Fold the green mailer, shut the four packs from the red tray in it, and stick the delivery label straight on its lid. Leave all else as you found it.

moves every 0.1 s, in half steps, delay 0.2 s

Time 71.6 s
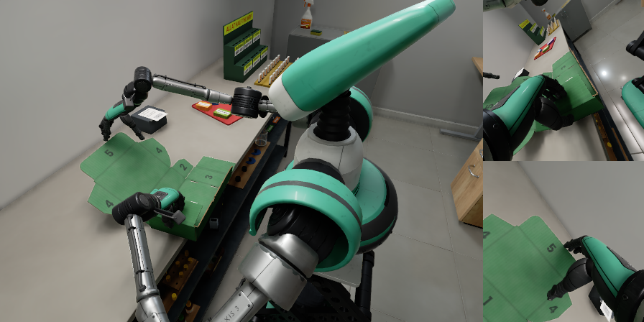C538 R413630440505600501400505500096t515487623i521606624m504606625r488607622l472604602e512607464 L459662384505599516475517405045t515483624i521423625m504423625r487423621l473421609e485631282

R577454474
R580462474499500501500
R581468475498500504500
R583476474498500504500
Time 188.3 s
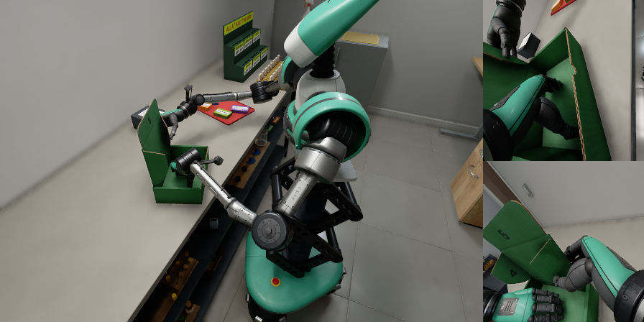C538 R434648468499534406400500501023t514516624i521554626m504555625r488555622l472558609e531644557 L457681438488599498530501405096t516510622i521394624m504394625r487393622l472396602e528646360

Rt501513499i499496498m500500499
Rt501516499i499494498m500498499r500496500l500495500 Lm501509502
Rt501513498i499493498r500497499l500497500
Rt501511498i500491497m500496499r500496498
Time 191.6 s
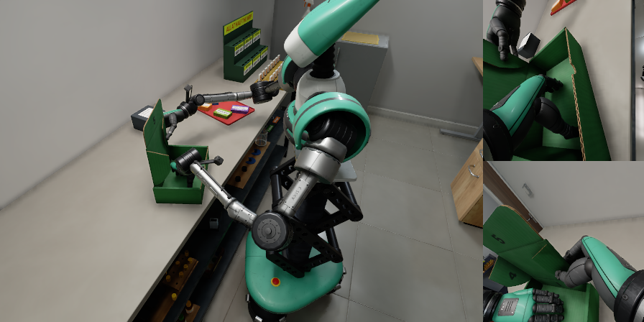C538 R434648468499534406400500501002t514528624i521545624m504546625r488546621l472549609e531644557 L458681438489599498530501405096t516509622i521394624m504394625r487393622l472396602e528646360

Rt503529489i497485492
Rt502526491i497486493
Rt503529489i498485492
Rm498492495
Rt502524492i498487494m498493496r500499500
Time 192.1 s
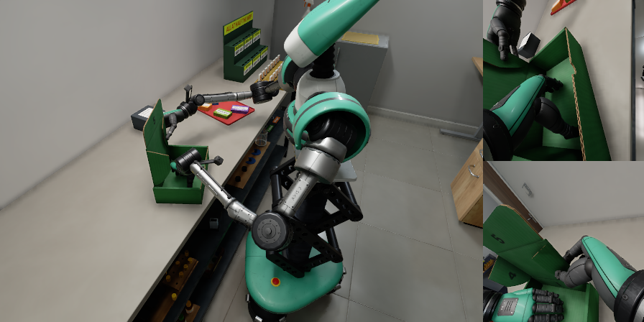C538 R434648468499535406400500501002t515528624i521545624m507545625r488546621l472549609e531644557 L458681438489599498530501405096t516509623i521394624m504394625r487393622l472396602e528646360

Rt502523493i498488494m499492495
Rt503525491i498486493m501490494 Lm501506502
Rt502521493i499489494m499492495
Ri498489495
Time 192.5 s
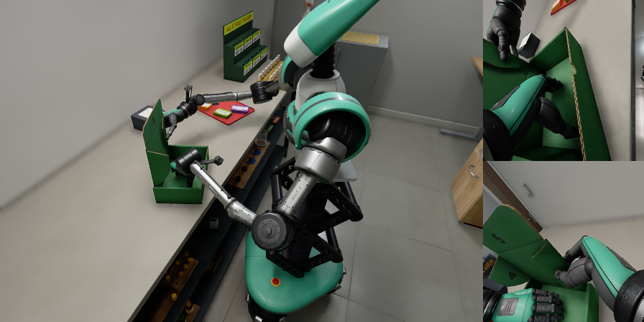C538 R434648468499534406400500501002t515528624i521545624m505546625r488546621l472549609e531644557 L458681438489599498530501405096t516509623i521394624m504394625r487393622l472396602e528646360

Rt502523492i498488494m501491494
Rt503526491i499486493m501490493r500498499
Rt503529490i498484492m501489493
Rt502524492i497486493m500491495
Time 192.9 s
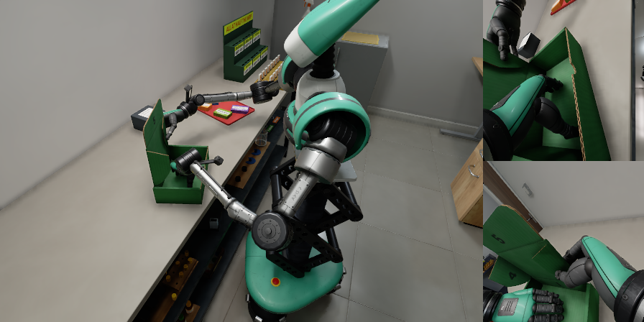C538 R434648468499534406400500501002t515528624i521545624m505545625r488546621l472549609e531644557 L458681438489599498530501405096t516509623i521394624m504394625r487393622l472396602e528646360

Rt502523493i498487494r500499500
Rt502517495i499491496m500494496
Rt500505499i499498499m501498499
Rt500500499i499501501m501501500r500501500l500501500
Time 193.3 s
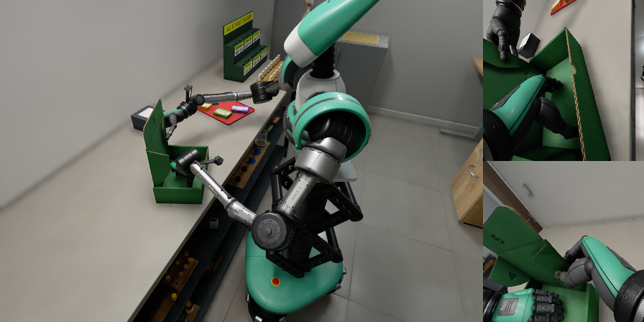C538 R434648468499534406400500501002t515528624i521545624m504545625r488546622l472549609e531644557 L458681438489599498530501405096t516509623i521394624m504394625r487393622l472396602e528646360

Rt500499500i500502501m502502500r500502500l500502500
Rt500499500i500502501m501502500r500503500l500503500 Lm501506501
Rt500499500i500502501m500503500r500503500l500503500
Rt501497500i500508501m500508501r500507500l500509500 L502522495
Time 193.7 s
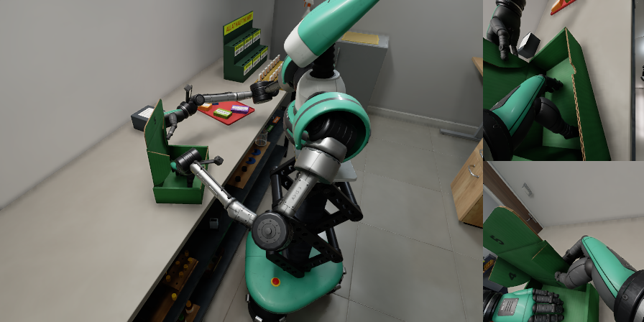C538 R434648468499534406400500501007t514525624i521547625m505547625r488547622l472550609e531644557 L458681438489599497530501405096t516509623i521394624m504394625r487393622l472396602e528646360

Rt501493499i500522500m500517500r500517500l500518500 Lm502506502
Rt501488499i500525499m500521500r500521500l500519500 Lt502499500
Rt501483499i500519500m499521500r500521500l500519500
Rt501479498i500519500m499520500r500519500l500517500
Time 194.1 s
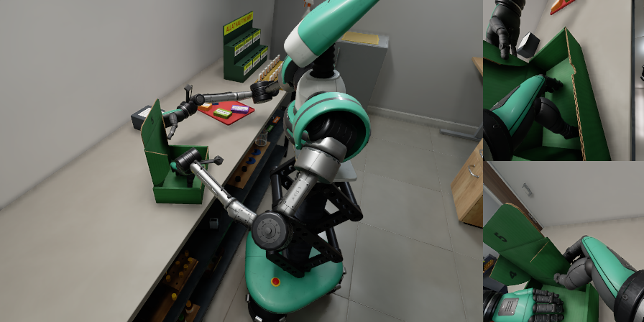C538 R434648468499534406400500501026t515519624i521560625m505559625r487559622l472564610e531644557 L458681438489599497530501405096t516509623i521394624m504394625r487393622l472396602e528646360

Rt501477498i500518501m499516501r500520500l500519499
Rt503481497m500514500
Rt500488498i500507500r500509500
Rt502495500
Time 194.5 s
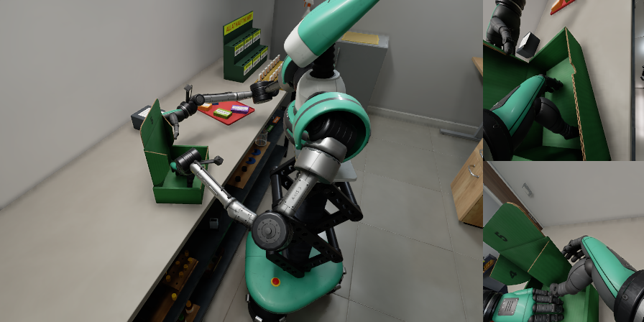C538 R434648468499534406400500501077t516493623i521586626m504583626r487585622l472588609e531644557 L458681438489599497530501405096t516509622i521394624m504393625r487393622l472396602e528646360

Rt499504502 Lm501507502
Rt499510503
R496502501t498513503
Rt498511502
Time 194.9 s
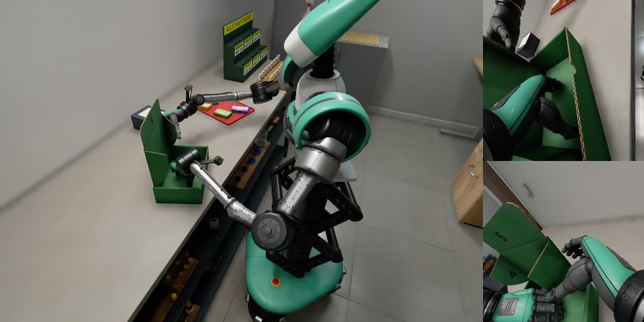C538 R434648468499534406400500501088t517486622i521590626m504590625r487591622l472592608e531644557 L458681438489599497530501405096t516509622i521394624m504393625r487393622l472396602e528646360

R497500503t499509501
hold
R499500503t500504500
R501502504
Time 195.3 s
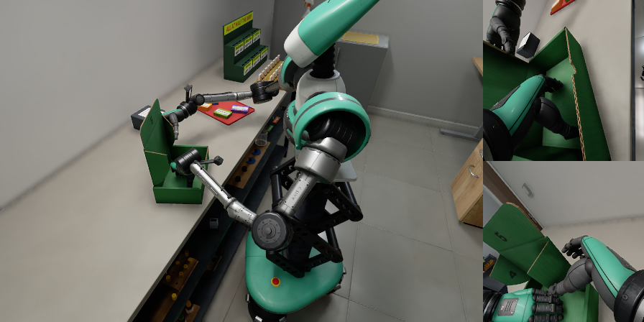C538 R434648468499534406400500501076t514498625i521590626m504590625r487591622l472592608e531644557 L458681438489599497530501405096t516509622i521394624m504393625r487393622l472396602e528646360

R502502506
R502500506t501500500
R503500508t500499500 Lm501507503
R505500509
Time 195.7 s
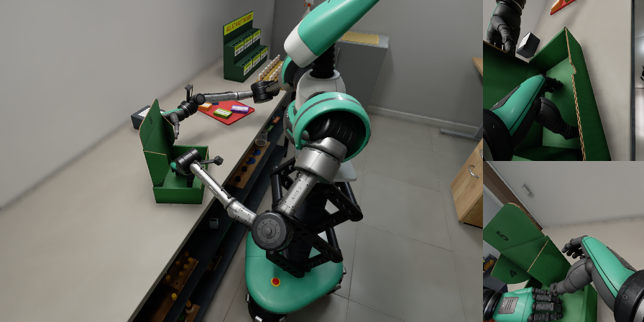C538 R435648469499534406400500501074t515500624i521590626m504590625r487591622l472592608e532643558 L458681438489599497530501405096t516509622i521394624m504393625r487393622l472396602e528646360

R506502511t501498500
R506502517t501498500 L502520495
R505502532499506498500 L502514495
R504500547500510500500t500499500 L502506495
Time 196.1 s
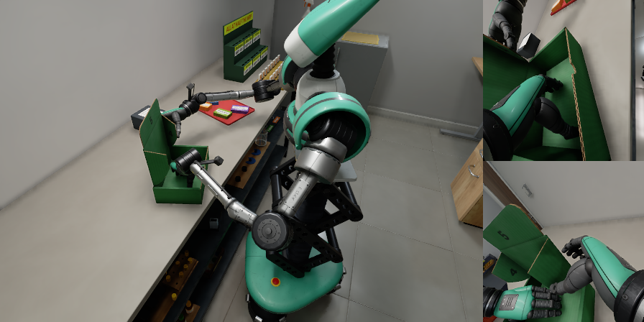C538 R436648471499534406400500501076t515499624i521590626m504590625r487591622l472592608e534643560 L458681438488599498530501405096t516509622i521394624m504394626r487393622l472396602e528646360

R502500561500514500500 L503496497
R506498570504512501500t500502500 L504482499t499502501m502508501
R524490568522496501500t500503500 L510450503t498503501m501506500
R546478562539478501500t500504500 L522418501t498503500m500497498
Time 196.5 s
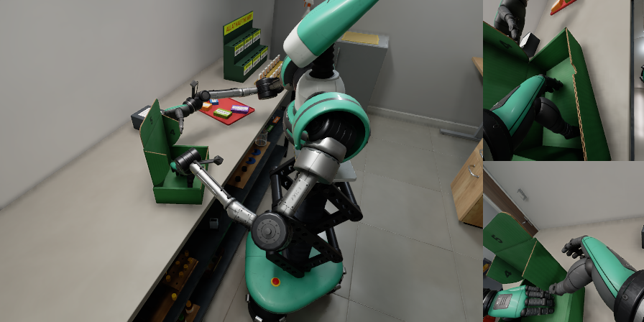C538 R437648482492535407400500509077t515497624i521590626m504590625r487591622l472592608e540640567 L458680438490599497530500405096t518509623i521394624m505397627r487393622l472396602e528645360

R558474562549468502500t500504500 L538402482506504498500m499494498
R563478569552464503500 L547408454514506497500m499494499
R563484582552460509500e527434539 L536438411528510494500
R561490595548458515500 L518468377535512492500
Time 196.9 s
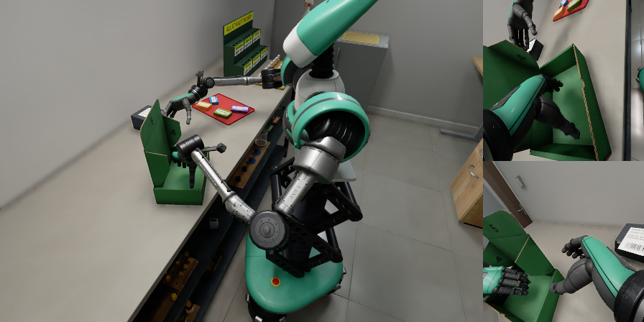C538 R446645496504559419400498494073t515502624i521590626m504590625r487591622l472592608e545628576 L463664436491600499529501404096t515512623i521394624m505396626r487393622l472396602e529640354

R559498606543456519500 L505484358525504493500
R557506613537454521500 L499484360508492493500
R555508618533454522500 L499482365490482491500
R556508620533454522500 L496482370480478490500
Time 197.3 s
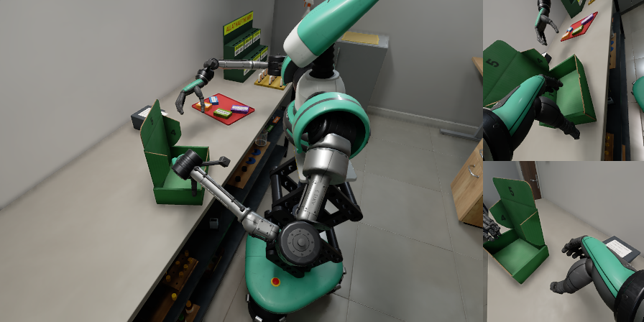C538 R459645517515582445407493465072t515503624i521590626m504590625r487591622l472592608e554616583 L467656412494598517525518405096t515512623i521394624m504394626r487393622l472396602e545630340

R557506618535454521500 L498484380475478490500
R558506615535454521500 L498488399478480491500
R558508615535454521500 L499494439
R556508616533456522500 L498498477496496499500
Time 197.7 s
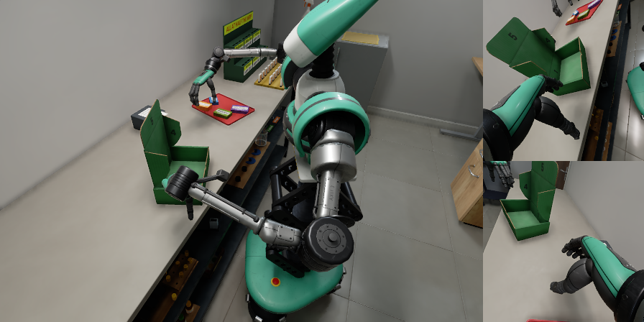C538 R470647542513595471424491436072t515503624i521590626m504590625r487591622l472592608e564597586 L467653386499600504539504408096t515512623i521394624m504394626r487393622l472396602e552617333

R553508608531460521500
R545508590525466517500
R527504552515480507500
R509502518
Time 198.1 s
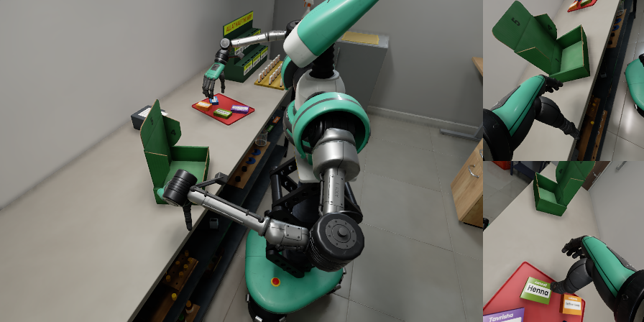C538 R481649566502600496447497415072t515503624i521590626m504590625r487591622l472592608e571581584 L467652381500600500543500410096t515512623i521394624m504394626r487393622l472396602e553616332

L500500500
R499500498500500500500
hold
hold
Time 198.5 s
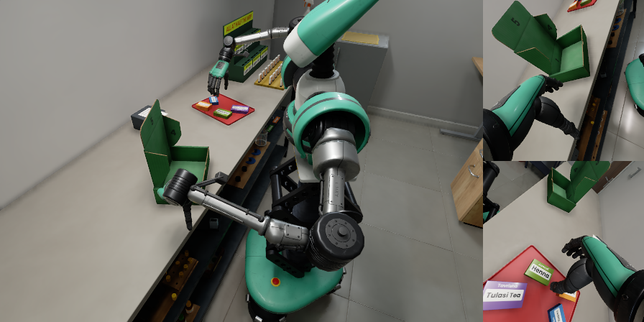C538 R483650570500600500452500412072t515503624i521590626m504590625r487591622l472592608e572581584 L467652381500600500542500409096t515512623i521394624m504394626r487393622l472396602e553616332

hold
hold
R502500499
L502498499
L502498499
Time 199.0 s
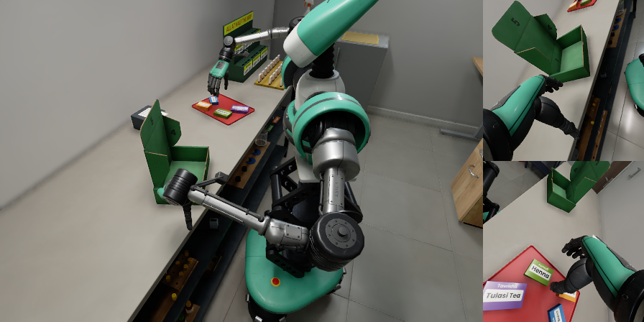C538 R483650570500600500452500412072t515503624i521590626m504590625r487591622l472592608e572581584 L467652381500600500542500409096t515512623i521394624m504394626r487393622l472396602e553616332

hold
hold
R504532501
R509566501
R513588502
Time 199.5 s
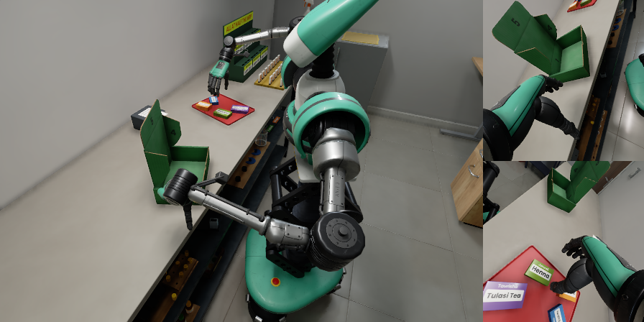C538 R483650570500600500452500412072t515503624i521590626m504590625r487591622l472592608e572581584 L467652381500600500542500409096t515512623i521394624m504394626r487393622l472396602e553615332

R511590502
R509584501
R504572501
R500556500
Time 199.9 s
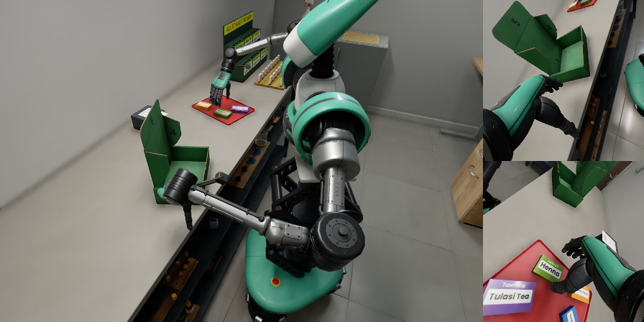C538 R486668570500600499452500412072t515503624i521590626m504590625r487591622l472592608e570587586 L467652381500600500542500409096t515512623i521394624m504394626r487393622l472396602e553615332

R500540500
R500522500
hold
hold
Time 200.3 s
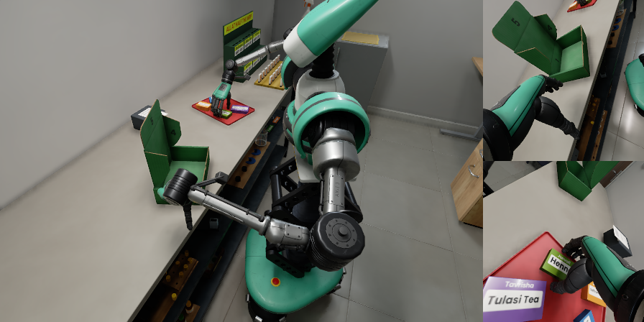C538 R486679570500600500452500412072t515503624i521590626m504590625r487591622l472592608e568592586 L467652381500600500542500409096t515512623i521394624m504394626r487393622l472396602e553615332

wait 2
Rt500503500i500498500m500497500r500498500l501497501 L500500500
R499500498t500505500i500496500m500495500r500495500l501495501
R499502498t500505500i500496500m500495500
R499502498t500505500i500496500m500495500r500495500l500496500
